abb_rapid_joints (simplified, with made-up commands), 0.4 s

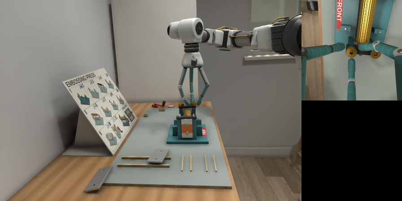R joints 90 79 -75 125 -86 98 -99, 378 -301 122, 0 0 -100, 82 -57 0, 30, tips 0 -22 200, 18 11 199, -18 10 199. Torso joints 277. Base. Camera 556 721 379, -1 -97 -23, -100 2 -6
MoveAbsJ [89.9,78.9,-75.0,124.8,-85.9,98.1,-99.5], v10, fine, tool0;
g_MoveTo 29.5;
Set_thumb [0.0,-21.7,199.7];
Set_index [17.9,10.7,199.0];
Set_middle [-18.2,10.2,199.1];
Set_torso [276.7];
Set_base [0.0,0.0,0.0];

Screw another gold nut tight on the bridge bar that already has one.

MoveAbsJ [90.3,79.0,-75.7,124.7,-85.8,97.8,-163.7], v10, fine, tool0;
g_MoveTo 20.6;
Set_thumb [0.0,-16.7,199.7];
Set_index [14.9,8.7,200.0];
Set_middle [-14.2,8.2,200.1];
